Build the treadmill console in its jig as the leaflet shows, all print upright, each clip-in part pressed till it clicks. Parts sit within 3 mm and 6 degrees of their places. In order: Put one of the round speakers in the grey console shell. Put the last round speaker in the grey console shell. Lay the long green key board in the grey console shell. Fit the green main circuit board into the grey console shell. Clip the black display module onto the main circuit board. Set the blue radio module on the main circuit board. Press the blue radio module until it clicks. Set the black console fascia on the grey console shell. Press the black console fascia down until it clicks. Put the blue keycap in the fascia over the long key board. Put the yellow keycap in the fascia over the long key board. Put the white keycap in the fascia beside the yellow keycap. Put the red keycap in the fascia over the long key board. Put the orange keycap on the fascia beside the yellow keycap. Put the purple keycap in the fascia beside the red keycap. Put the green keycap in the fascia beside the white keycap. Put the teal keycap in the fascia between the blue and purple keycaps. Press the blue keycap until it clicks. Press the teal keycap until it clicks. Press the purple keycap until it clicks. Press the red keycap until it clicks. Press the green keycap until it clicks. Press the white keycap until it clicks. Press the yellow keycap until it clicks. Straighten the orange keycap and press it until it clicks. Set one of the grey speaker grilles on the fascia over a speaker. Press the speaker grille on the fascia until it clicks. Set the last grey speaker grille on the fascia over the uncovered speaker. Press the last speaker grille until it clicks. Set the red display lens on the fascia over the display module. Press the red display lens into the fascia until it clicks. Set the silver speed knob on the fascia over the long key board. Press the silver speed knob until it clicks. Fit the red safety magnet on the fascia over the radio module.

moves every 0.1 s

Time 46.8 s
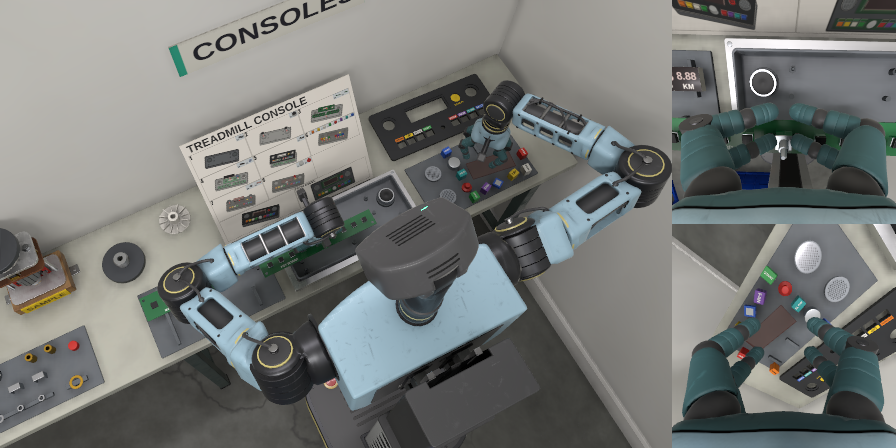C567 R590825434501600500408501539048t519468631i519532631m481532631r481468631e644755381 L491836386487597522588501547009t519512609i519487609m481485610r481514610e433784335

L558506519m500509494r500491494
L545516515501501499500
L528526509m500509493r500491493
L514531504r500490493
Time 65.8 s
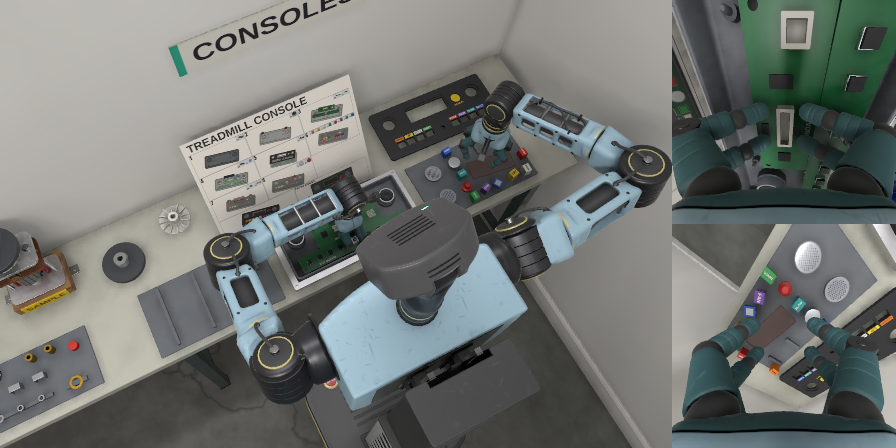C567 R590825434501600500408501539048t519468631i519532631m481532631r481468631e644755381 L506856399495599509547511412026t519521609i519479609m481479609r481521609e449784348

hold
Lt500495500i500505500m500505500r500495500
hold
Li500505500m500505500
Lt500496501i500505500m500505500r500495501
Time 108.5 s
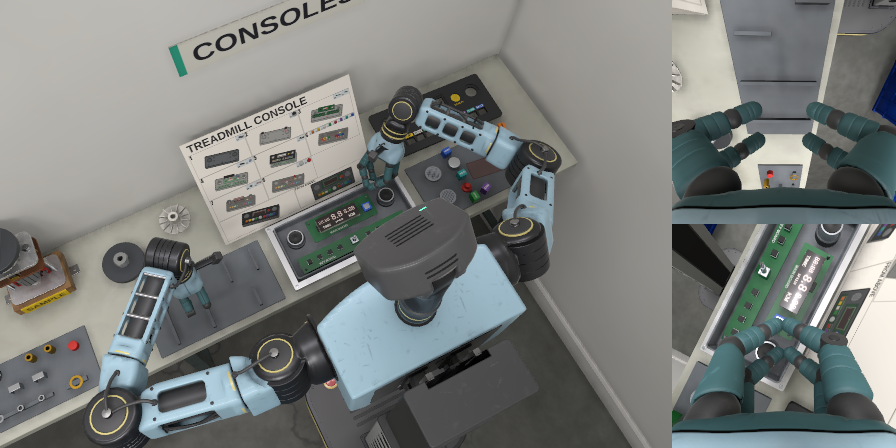C567 R524831419475587459415500552000t519492631i519505631m481507630r481493630e607788404 L422826347500600500546500411039t519528612i519473612m481473612r481527612e414760272

R517491527516456492500t500461505i500541505m500542506r500459506
R518491527517456495500t500445501i500560501m500559501r500441501
R519491529518456497500t500453497i500553497m500552497r500448497
R521491532519456499500i500533494m500532494r500468494
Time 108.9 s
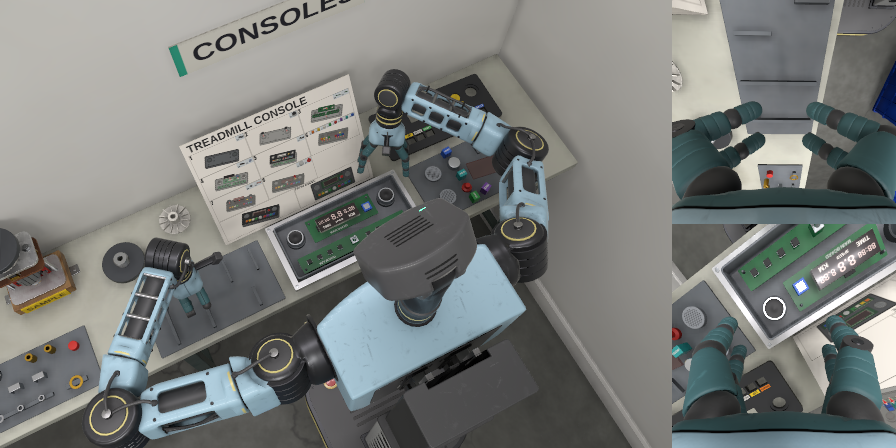C567 R531828429499596471400499502105t519438633i519559634m481560634r481440634e599783408 L422826347500600500546500411039t519528612i519473612m481473612r481527612e414760271

R524491535519456501500m500513496
R529490541518456504500m500504498r500496498
R534488547516457505500t500500499i500501499
R539486556513464506500
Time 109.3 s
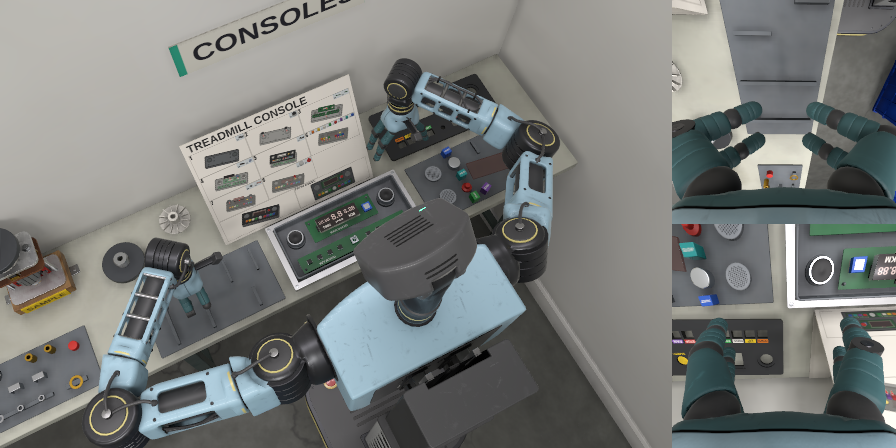C567 R541825444504600492413500451112t519433631i519567631m481567631r481433631e603777409 L422826347500600500546500411039t519528612i519473612m481473612r481527612e414760271

R543485562510473505500m500499500
R545484566507484503500e507483502
R543485565r500501500e495484505
R537486555502498500500e487486507
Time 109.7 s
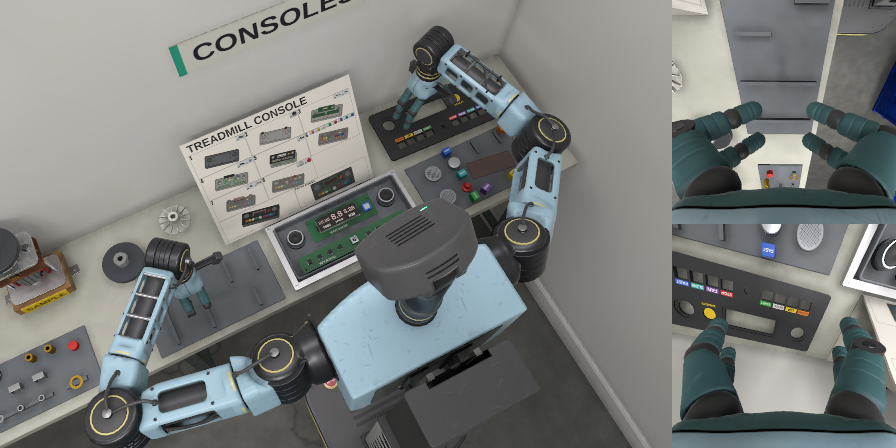C567 R556819467501600499424500435112t519434631i519566631m481566631r481433631e606772410 L422826347500600500546500411039t519528612i519473612m481473612r481527612e414759271

R529489543e484488507
R518493525
hold
hold
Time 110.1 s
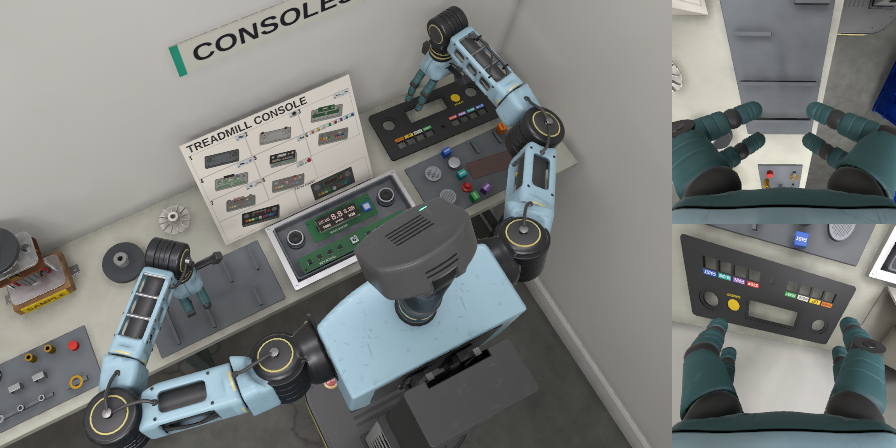C567 R562817476501600500424500435112t519434631i519566631m481566631r481434631e602769411 L422826347500600500546500411039t519528612i519473612m481473612r481527612e414760271

hold
hold
B500496500
B500486500
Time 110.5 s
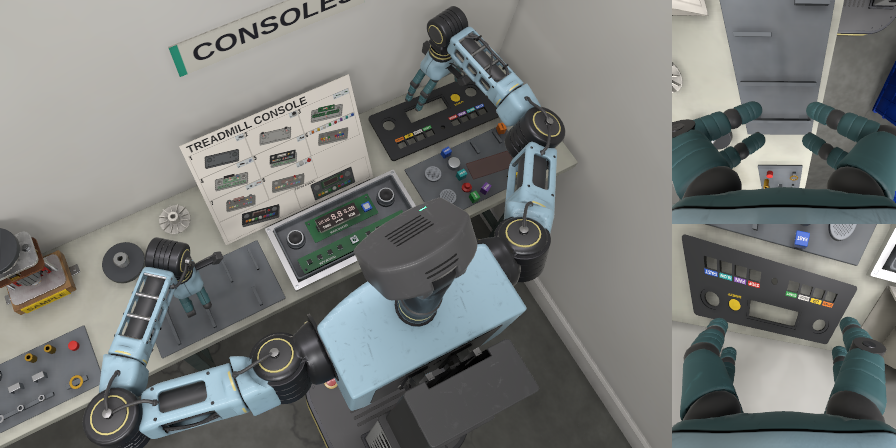C567 R562817476501600500424501435112t519434631i519566631m481566631r481434631e603769412 L423826347500600500546500411039t519528612i519473612m481473612r481527612e415760272

B500477500
B500476500
B500486500
hold
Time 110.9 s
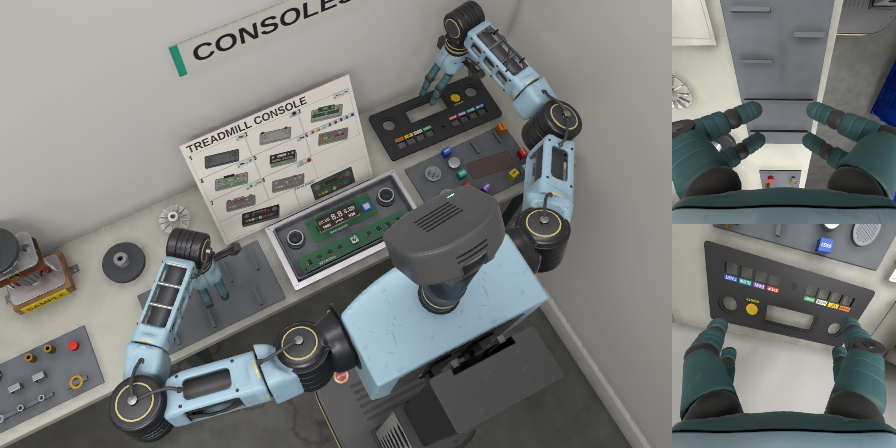C567 R571818481500600500424500436112t519434631i519566631m481566631r481434631e610769415 L432825352499600500546500411039t519528612i519473612m481473612r481527612e422760275

hold
hold
hold
hold
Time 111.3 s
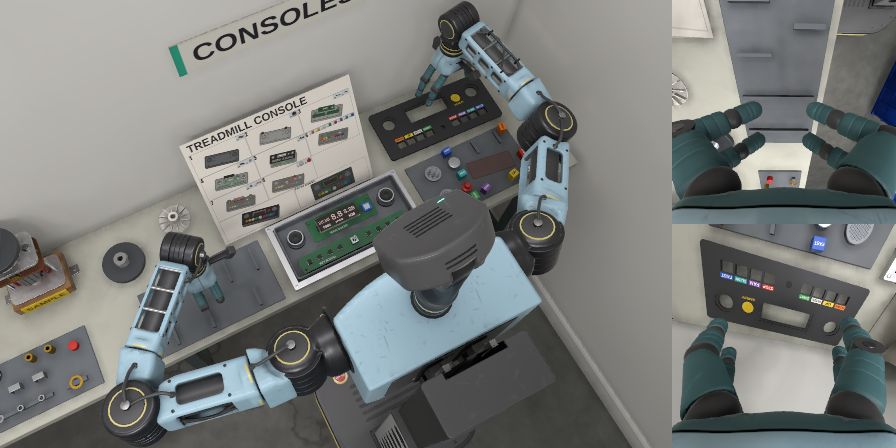C567 R568817479501600500424501435112t519434631i519566631m481566631r481434631e610769415 L429826350500600500546500411039t519528612i519473612m481473612r481527612e422760275

hold
hold
hold
hold
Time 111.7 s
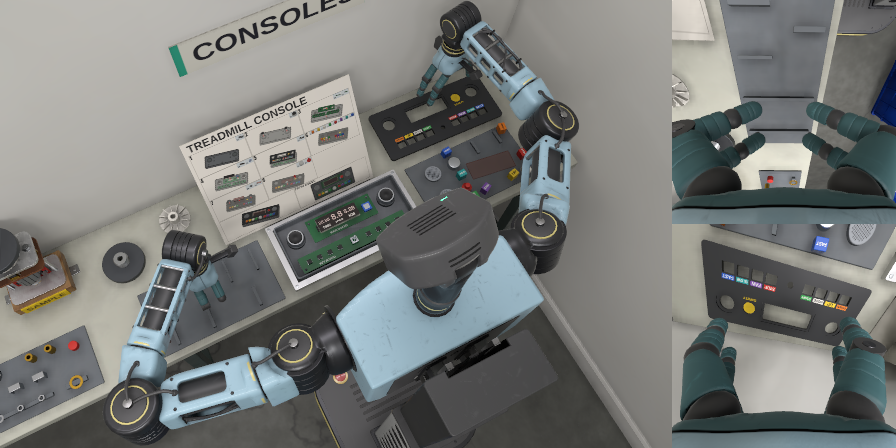C567 R569817480501600500424501435112t519434631i519566631m481566631r481434631e610769415 L430826351500600500546500411039t519528612i519473612m481473612r481527612e422760275

hold
hold
R502503497500491500500t500505500i500494500m500494500r500506500 L504501500500487500500t500507505i500492506m500492506r500508506
R502507495500481500500t500509502i500492502m500492502r500508502 L507502500500473500500t500515515i500479519m500479519r500521519
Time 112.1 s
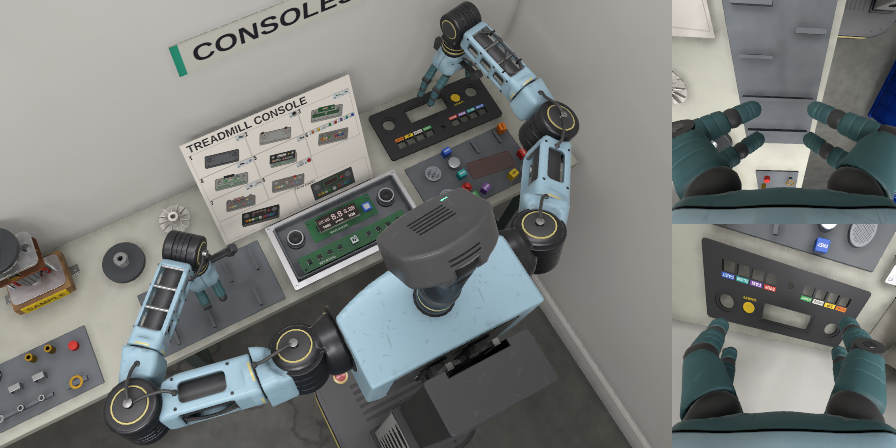C567 R569818479501600500427501432112t519436631i519564631m481564632r481436631e610769415 L430826351500600500553500415045t519531614i519470614m481470614r481530614e422760275

R503511493500470500500t500519505i500470505m500470505r500530505 L510503499500461500500t500530518i500469518m500469518r500531518
R505514492501463500500t500504500i500496499m500497499r500503499 L512503499500456500500t500532514i500472514m500472514r500528514
R505516490501458500500t500500498r500499498 L512503500500455500500i500478505m500478505r500521505
R505517489500456500500i500508496m500509496r500492496 L512503500500454500500t500511501i500488501m500488501r500512501
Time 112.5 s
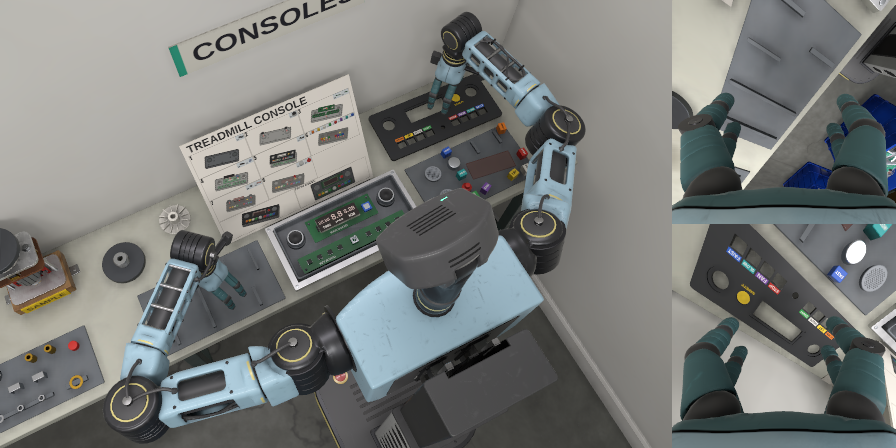C567 R570823477501600502464502407095t519444632i519554632m481555633r481445632e614771414 L434827351500600500588500452111t519565631i519438632m481438632r481562631e421760276

R505517490500457500500t500500499i500500499m500502499r500499499 L512504500500454500500
R505518490500458501500t500519502i500470501m500470501r500530501 L512504499500454500500
R505519491500461501500t500501500i500500499m500499500r500500499 L512504500500454500500
R504520492500465500500t500510501i500485501m500485501r500515501 L512504500500454500500
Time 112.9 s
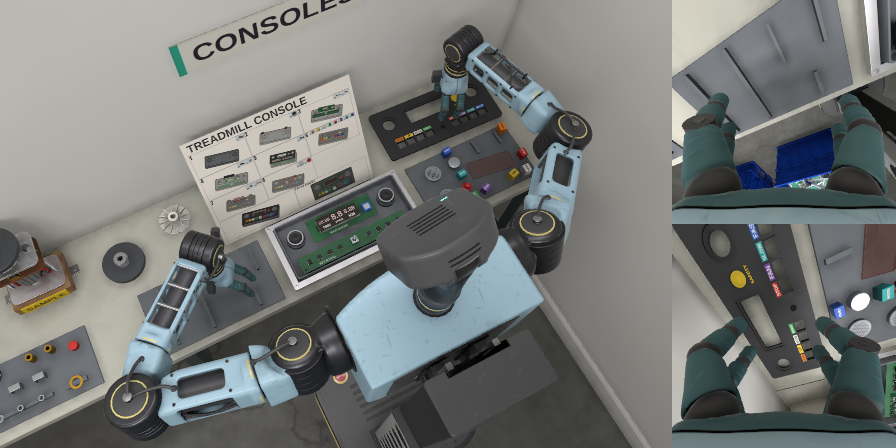C567 R572830474500600502513502401076t519451633i519543633m481544634r481456633e618773412 L438829351500600500600500506112t519566631i519434631m481434631r481566631e421761277

R504522493500470500500t500491498i500514498m500513497r500486498 L512504500500454500500
R502523494500475500500 L511504500500454500500
R502526495500483501500i500512498 L511504499500454500500
R501528497501490500500 L511504499500454500500
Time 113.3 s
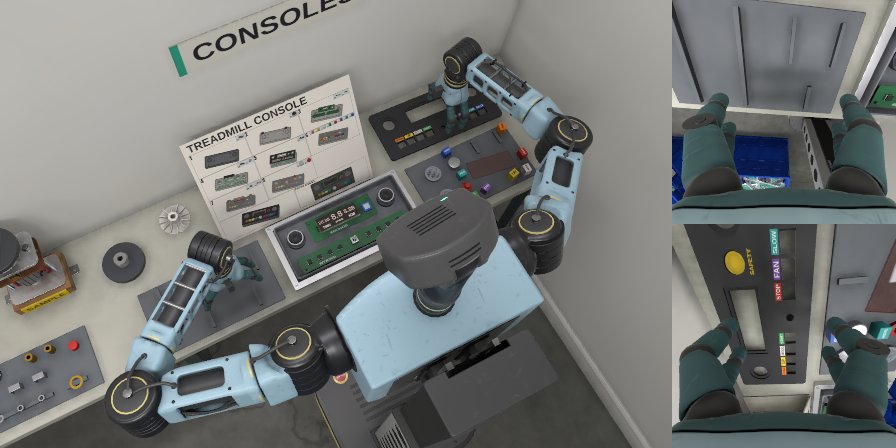C567 R573838472499600501540501408093t519445631i519554631m481554631r481446632e619775411 L442830351500600499581500558112t519566631i519434631m481434631r481566631e421762279

R501525498501495500500e497505500 L512504499500454501500
R500518499 L512503500500454501500
R501509499 L512504500500454500500
L511504500501454500500
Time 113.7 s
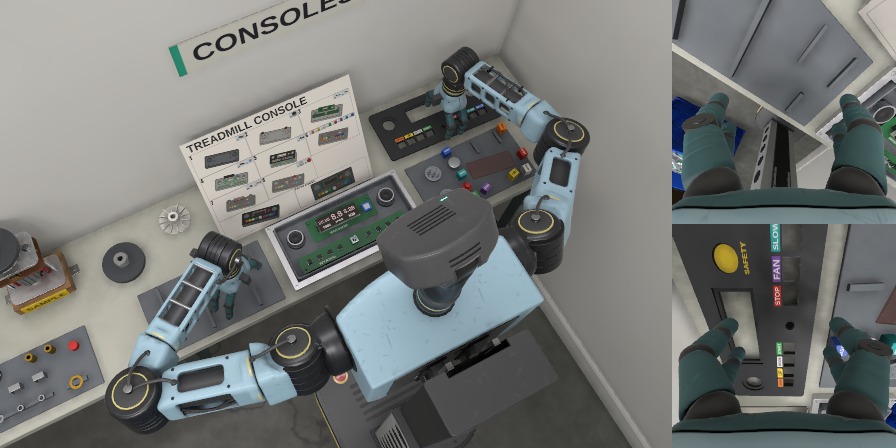C567 R573844472499600502543502410095t519445631i519555631m481555631r481445632e619777410 L446832351500600500538500592112t519566631i519434631m481434631r481566631e421763280

R501500499 L511504500501454500500e498499506
L512503499500454500500e498499506
L512503499500454500500e499502508
L512504499500454500500
